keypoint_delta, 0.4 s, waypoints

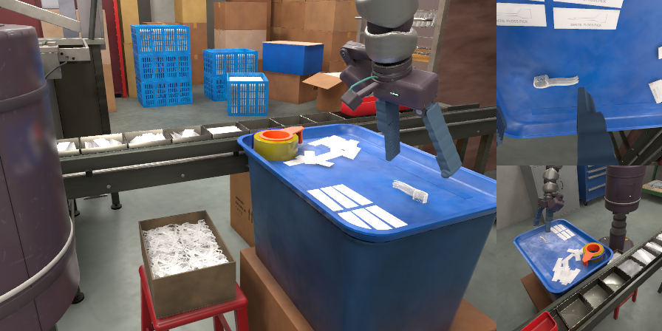R 297 258 725, 28 91 30, -61 -8 79, 104. Camera 1056, 0 37 93, 100 -1 0

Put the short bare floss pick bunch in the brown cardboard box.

R509564529493500473530502497
